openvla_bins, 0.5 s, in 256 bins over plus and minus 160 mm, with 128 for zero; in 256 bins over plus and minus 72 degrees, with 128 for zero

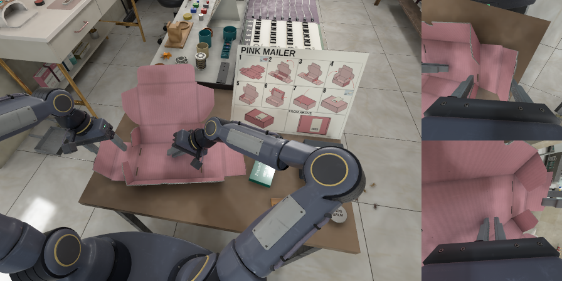R -132 44 774, -71 33 63, -71 -39 -59, 11. L -321 29 716, 27 54 80, -96 18 20, 81. Base. Camera 677, -3 -57 -82

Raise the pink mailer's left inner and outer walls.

128 128 128 128 128 128 33 95 153 162 128 130 127 186 128 128 128
